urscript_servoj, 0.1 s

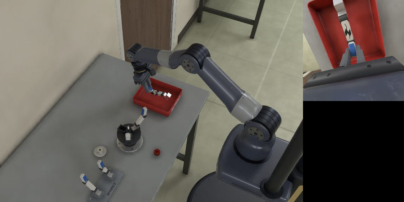R joints 10 69 40 -3 88 -10, 624 -114 52, -29 1 -96, 0 100 0, 17. Torso joints 542. Camera 91 885 1315, 29 -57 -77, -89 -46 0
servoj([0.1819, 1.2097, 0.6924, -0.0461, 1.5272, -0.1696])
rq_move(215)
set_torso([0.542])

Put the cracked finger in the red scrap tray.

servoj([0.1822, 1.2453, 0.6927, -0.0472, 1.4923, -0.1681])
rq_move(255)
